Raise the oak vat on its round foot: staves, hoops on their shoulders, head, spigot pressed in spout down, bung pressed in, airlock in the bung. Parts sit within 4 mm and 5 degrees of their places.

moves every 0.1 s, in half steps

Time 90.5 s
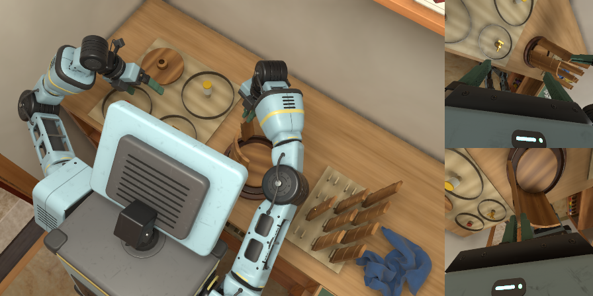C568 R521782389475596485563505423010e540736320 L445771405548588496584453473110e362773394

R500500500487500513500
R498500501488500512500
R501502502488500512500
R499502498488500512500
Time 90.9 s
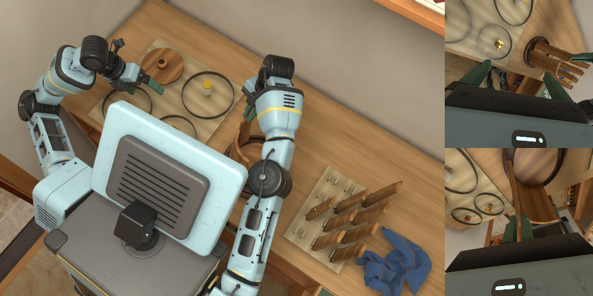C568 R521783389466591476563503422010e532743326 L445771405548588496584453473110e362773394

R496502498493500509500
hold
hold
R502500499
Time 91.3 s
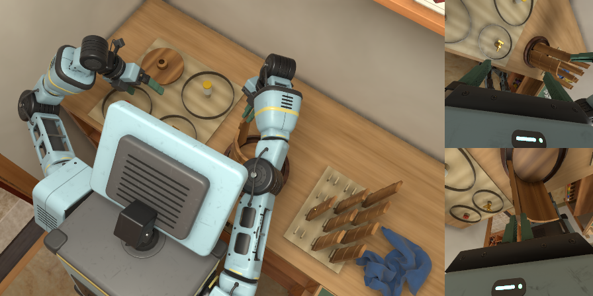C568 R520783389464590475563504422010e526747328 L445771405548588496584453473110e362773394

hold
R500506500500498500500
R498512497
R498516497501496502500
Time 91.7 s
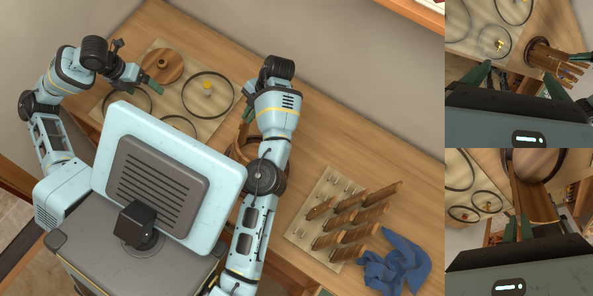C568 R520785389464590474564503423010e529746327 L445771405548588496584453473110e362773394

R498516497501494502500
R495520496500492500500
R494520497500492500500
R495520496500492500500
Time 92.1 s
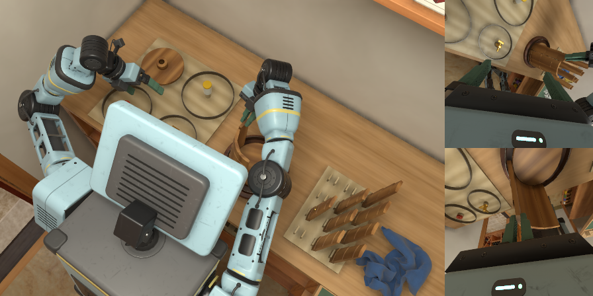C568 R519789388465590473568504427010e532747326 L445771405548588496584453473110e362773394

R495516496500492500500
R499510498
R499506498
R500504500
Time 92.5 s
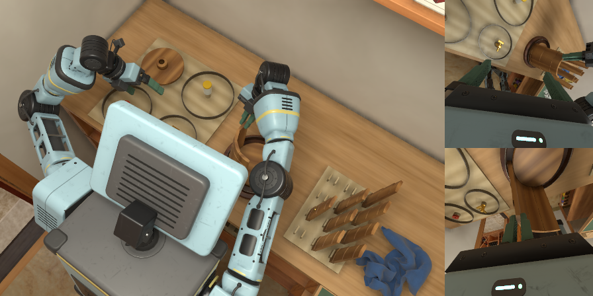C568 R519791388466590472570504429010e533748326 L445771405548588496584453473110e362773394

hold
hold
hold
R499502498500498500527
hold
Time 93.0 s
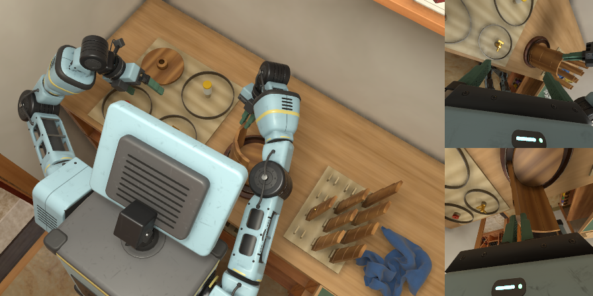C568 R519791388466590472571505429010e533748326 L445771405548588496584453473110e362773394

R500502500
hold
hold
hold
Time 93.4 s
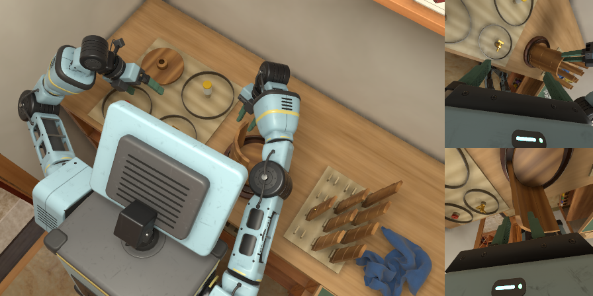C568 R519791388466590471571504430037e533748326 L445771405548588496584453473110e362773394

R500498500504502495500
R497494499512502488500
R499488498521502481500
R497486499527502475500
